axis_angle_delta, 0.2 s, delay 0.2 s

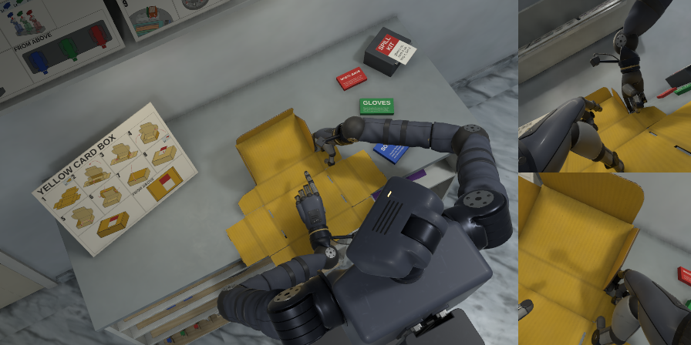R 548 -100 884, -25 28 -93, 97 9 -23, 31, tips 16 15 107, 16 78 108, 6 44 75, -10 40 66, -21 39 60. L 454 -15 909, 78 -23 -58, -59 6 -81, 66, tips 16 6 125, 15 -106 123, 6 -44 75, -10 -40 66, -21 -39 59. Base. Camera -132 301 2530, 40 -11 -91, -45 -89 -9

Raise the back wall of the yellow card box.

right position: 0.1 0.0 -0.1; rotation: 0.30 0.95 -0.04 0.1; gripper: 3.1; thumb: 0.0 0.0 0.0; index: 0.0 -0.1 0.0; middle: 0.0 0.0 0.0; ring: 0.0 0.1 0.0; little: 0.1 0.0 -0.1
left position: 0.1 0.1 -1.0; rotation: 0.90 -0.13 0.41 0.4; gripper: 8.2; thumb: 0.1 1.6 -0.6; index: 0.0 0.0 -0.1; middle: 0.0 0.0 0.0; ring: 0.0 0.0 0.0; little: 0.0 0.0 0.0
base: 0.0 0.0 0.0
